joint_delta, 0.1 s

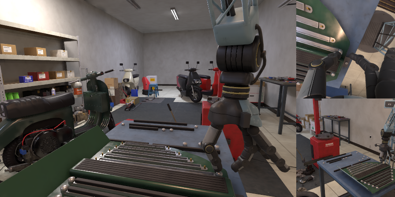R joints -33 85 -17 128 153 38 47, 379 51 886, 4 1 -100, -99 -12 -4, 24, tips 0 -26 179, 30 122 160, 0 21 178, -30 123 159. Torso joints 916. Camera 524 501 1142, 14 -97 -18, -99 -13 -2

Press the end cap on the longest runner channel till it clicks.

R518495489512482508493501t500501498i500503497m500500500r500502498
